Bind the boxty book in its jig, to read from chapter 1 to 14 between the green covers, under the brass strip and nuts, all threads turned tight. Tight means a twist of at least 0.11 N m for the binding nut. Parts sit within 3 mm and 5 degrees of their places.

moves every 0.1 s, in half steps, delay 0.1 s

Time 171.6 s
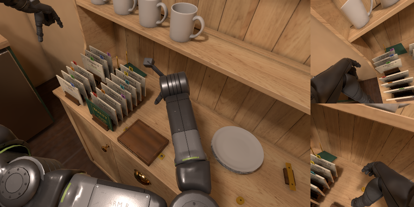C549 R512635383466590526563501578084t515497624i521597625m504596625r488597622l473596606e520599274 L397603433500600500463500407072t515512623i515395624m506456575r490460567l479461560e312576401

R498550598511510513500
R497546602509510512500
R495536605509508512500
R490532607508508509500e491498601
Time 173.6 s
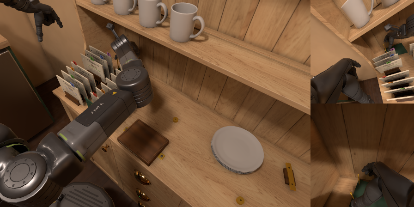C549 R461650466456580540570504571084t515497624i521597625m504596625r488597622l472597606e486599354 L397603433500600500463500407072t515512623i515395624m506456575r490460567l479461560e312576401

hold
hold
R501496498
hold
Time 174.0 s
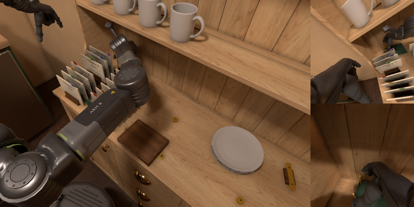C549 R461650467456580540571503571084t515497624i521597625m504596625r488597622l472597606e486599354 L397603433500600500463500407072t515512623i515395624m506456575r490460567l479461560e312576401

hold
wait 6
R496510502
R491520508
R483532513
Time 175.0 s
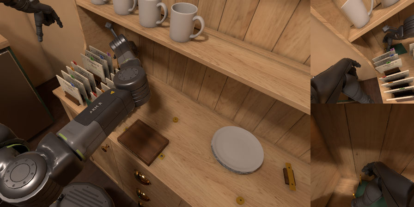C549 R461651467456580540571503571084t515497624i521597625m504596625r488597622l472597606e485600354 L397603433500600500463500407072t515512623i515395624m506456575r490460567l479461560e312576401

R482534515
R480536514
R483534513t500504500i500496500m500497500r500497500l500498501
R486530513500500500500t500509500i500490500m500492500r500492500l500493503
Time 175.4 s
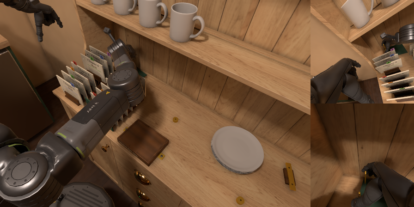C549 R457660471456580540571503571083t515498624i521596625m504596625r488596622l472597606e478606358 L397603433500600500463500407072t515512623i515395624m506456575r490460567l479461560e312576401

R487526511t500513500i500487500m500488500r500488500l500489503
R493514505t500512500i500487500m500488500r500488500l500489502
Rt500512500i500487500m500488500r500488500l500489500
Rt500497500i500501500m500488500r500501500l500489500
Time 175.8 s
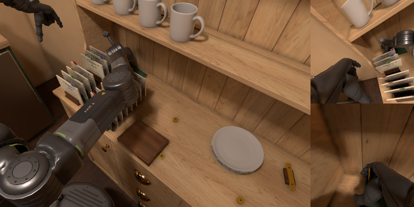C549 R455663473456580540570503571056t515510624i521580625m504582625r488586622l473583609e475609360 L397603433500600500463500407072t515512623i515395624m506456575r490460567l479461560e312576401

Rt500502500i500500501m500501500r500499500l500496500
Rt500509500i500498500m500502500
R501498498t501518499i500491499m500502499
Rt501518498i500490499m500498499
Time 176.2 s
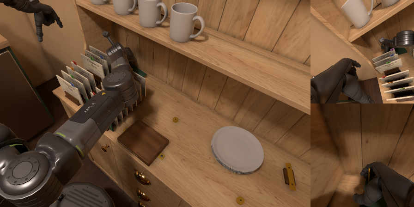C549 R455663473456580540570503571052t516512624i521579625m504580625r488587622l472579609e475609360 L397603433500600500463500407072t515512623i515395624m506456575r490460567l479461560e312576401

Rt500517498i500490499m500495499r500496500l500499500
Rr500495500l500497500
Rt500512499r500494500
R500496496r500493500
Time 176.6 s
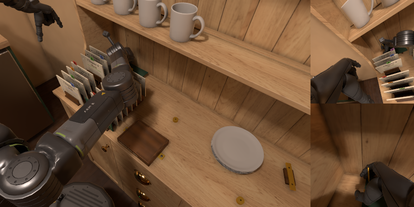C549 R455664473456580540571503571042t515518623i521575624m504576624r488588622l472576609e475609360 L397603433500600500463500407072t515512623i515395624m506456575r490460567l479461560e312576401

R501494494
hold
hold
hold
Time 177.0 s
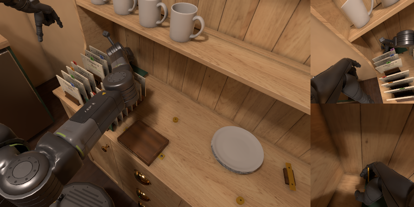C549 R455663473456580540570504571042t515518623i521575624m504576624r487587622l472576609e475609360 L397603433500600500463500407072t515512623i515395624m506456575r490460567l479461560e312576401

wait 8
R502478492 Lt500497501i500508502
R506458485 Lt500492502i500514502
R516444477 Lt500489501i500516501
R524446465 Lt500489501i500512500
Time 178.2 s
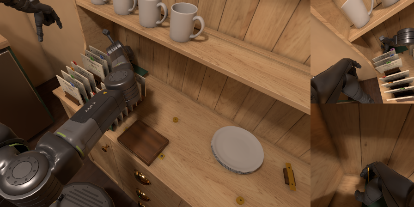C549 R456658472456580540571503571042t515518623i521575624m504576624r487587622l472576609e479604358 L397603433500600499463500407061t515507624i515405626m506456575r490460567l479461560e312576401

R547460449 Lt500490500i500510500
R568476433 Lt500490500i500512500
R582490425 Lt500490500i500512500
R585494424e573484431 L505498496t500490500i500511500
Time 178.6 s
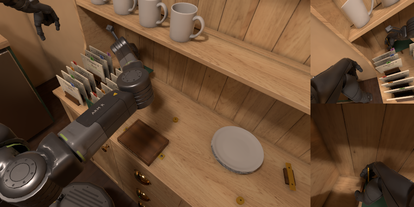C549 R467651461456580540571503571042t515518623i521575624m504576624r487587622l472576609e495599346 L397603433500600499463500407041t515494625i515420626m506456575r490460567l479461560e312576401

R585496424 L511504493501506498500t500491500i500512500
R584496426 L519510488505514496500t500491500i500512500
R585498426 L531518481506524494500t500491500i500506500
R583498427 L543522476508530491500t500490500i500506500
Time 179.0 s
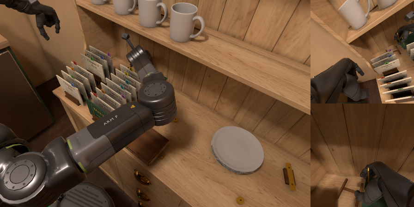C549 R484651445456580540571503571042t515518623i521575624m504576624r487587622l472576609e508597331 L400605432502600501457502410023t515483625i515434626m506457575r490460567l479461560e312578402

R585498426 L562534468510542487500t500488500
R584498428 L575542462513552485500t500496499i500503499
R584498426e531498425 L584548458514558483500t501489497i502512496m500500498r500500498l500500499e514542515
R577498424 L586548457514560483500t500497500i500501500m500500499r500500499l500499500
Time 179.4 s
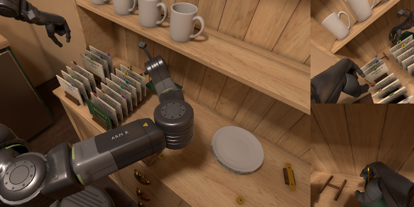C549 R502651430456580540571503571042t515518623i521575624m504576624r487587622l472576609e516598314 L414613425512599507431513429010t515473624i516439625m506457575r490460567l479461560e314586405

R560498414 L585548456514560483500l500499500
R536500403 L580548460513556482500t499499501m500500501r500500501l500500501
R498498398502500501500 L567540467512548484500t500491497i501508497m500500499r500500499l500500499
R461498402501498503500 L551528474510538487500t500499500i500499500m500500501r500500501l501501500
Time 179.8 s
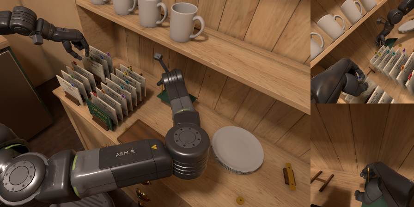C549 R514652412456580540571503571042t515518623i521575624m504576624r487587622l472576609e521599294 L433623417527596508411528463005t515469624i516440625m506456574r490460566l478461560e320596408

R437498409501498503500 L536520481507528492500
R425498414501498503500 L523516488504520493500m500500501r500500501
R421500416 L511508493
R423500417501498503500
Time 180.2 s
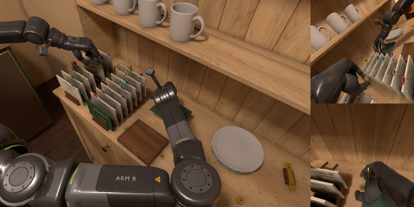C549 R501652393454579541570504571042t515518623i521575624m504576624r487587622l472576609e520602277 L440627414533594507408534482005t515468624i516440625m506456575r490460566l479461560e324600409

R427500422
R432500429501498503500
R446500444
R463500463
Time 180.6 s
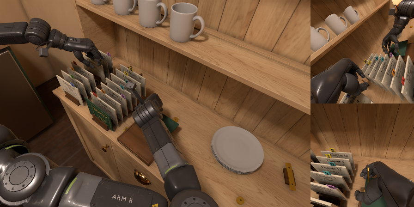C549 R487652377452577542569504572042t515518623i521575624m504576624r487587622l472576609e518604265 L440627413534594507408534482005t515468625i516439625m506456575r490460566l479461560e324600409

R482498483500500500500
hold
hold
hold
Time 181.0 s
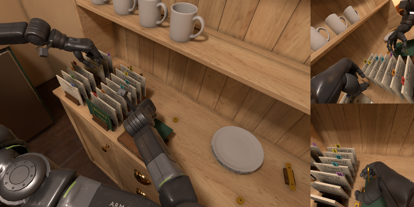C549 R484652374452577542570504572042t515518623i521575624m504576624r487587622l472576609e518605263 L440627413534594507408534482005t515468625i516439625m506456575r490460566l479461560e324600409

hold
R497498501t502511500r501494499
R495498502 L496496500
hold
hold
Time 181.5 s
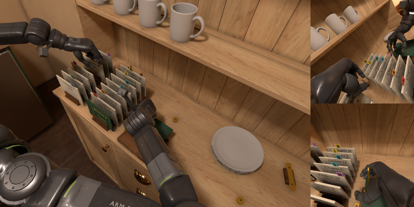C549 R483652375452577542570504572043t516517624i521575624m504576624r488587621l472576609e518605264 L440627414534594507408534482005t515468625i516439625m506456575r490460566l479461560e324600409

R497498501 L497498498
hold
hold
R495498502t500512498i500495500 L495498502 B500500499
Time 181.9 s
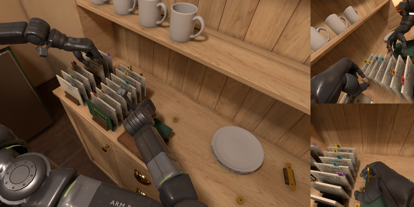C549 R483652375452577542570504572043t516517624i521575624m504576624r488587621l472576609e518605264 L440627413534594507408534482005t515468625i516439625m506456575r490460566l479461560e324600409

R493498505500498500500 L491498504 B500499498
R488498509 L484498507500498500500e488492498 B499497496
R486496513500496500500 L481498510 B498496493
R481496517 L478496511500496500500 B498495491
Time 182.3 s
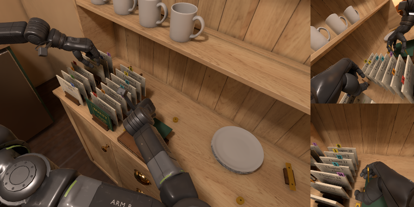C549 R483652375452577542569505572042t516519623i521576625m504576624r488587621l472576609e519604264 L440627414533594506408534482005t515468625i516439625m506456575r490460566l479461560e323599409

R479496520501496498500t500509500i500494500r500493500 L473496512 B498494490
R474498526499496497500e510492543 L467498518500496500500 B498493488
R472498530498494499500e510488547 L463500520500494500500 B497493486
R468496532500494500500e508488551 L459498523500494500500 B497492485
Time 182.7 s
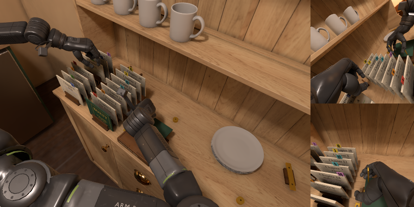C549 R483652375452577542569504572044t516517624i521575625m504576624r488586622l472576609e522603266 L440627413534594506408534482005t515468625i516439625m506456575r490460566l479461560e323600408

R464496535500494500500t500512499r500494499 L454498524500494500500 B497491484
R462496538501492498500 L451496525500492500500 B496489482
R460498542500492500500 L449498529500492500500 B496489480
R458498541500492500500 L448498528500492500500 B496488479
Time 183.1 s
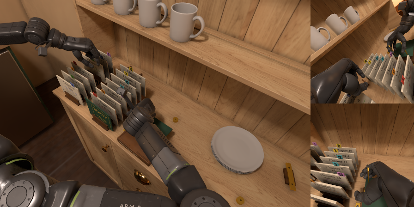C549 R483652375452577542569504572043t515517624i521575625m504576624r487586621l472576609e525601268 L440627414534594506408534482005t515468625i516439625m506456575r490460566l479461560e324601406

R455498543500492500500 L444498530500492500500 B496488478
R453498547501492498500e500488573 L440500533500490500500 B495487478
R452496549501490498500e497490574 L439498534500490500500e448500482 B495487477
R451496550500490500500e495494573 L436498535500490500500e445498480 B495487476
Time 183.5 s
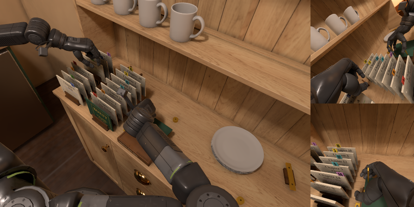C549 R483653375452577542569504572043t515517624i521575625m504576624r487586621l472576609e527600269 L440627414534594506408534482005t515468625i516439625m506456575r490460566l479461560e324602403

R451496550500490500500e494496572 L437496533502490501500e447498479 B495487475
R450498552500490500500 L436500535500490500500e448500478 B495486475
R450496552500490500500 L436498535500490500500 B495486475
R451496550500492500500 L437498533500490500500 B495486476
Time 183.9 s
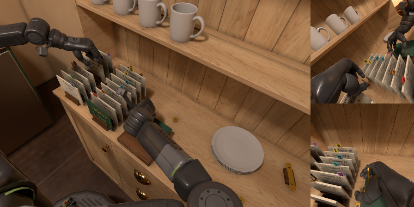C549 R483652375452577542569504572043t515517624i521575625m504576624r487586621l472576609e528599270 L440627414534594506408534482005t515468625i516439625m506456575r490460566l479461560e324601399

R451498550501492498500 L437498533500490500500 B494486476
R451498550501490498500 L437496533500490500500 B495486476
R453498547500490500500 L440496533500492500500 B495487476
R455496548500490500500 L442498534500492500500 B495487477
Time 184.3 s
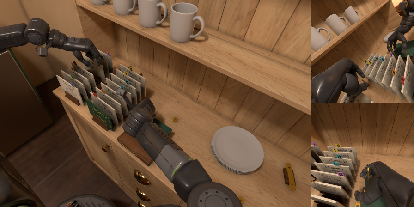C549 R483652375452577542570504572043t515517624i521575625m504576624r487586621l472576609e528600270 L440627413534594506408535483005t515468625i516439625m506456575r490460566l479461560e325602395

R457498547500492500500e483494559 L445498533500490500500 B495488478
R457496543500492500500e482494556 L445496528502490501500 B496488479
R459496539500492500500e482496552 L448498528502492501500 B496489479
R463496537501492498500e482498547 L453498526500494500500 B496489481
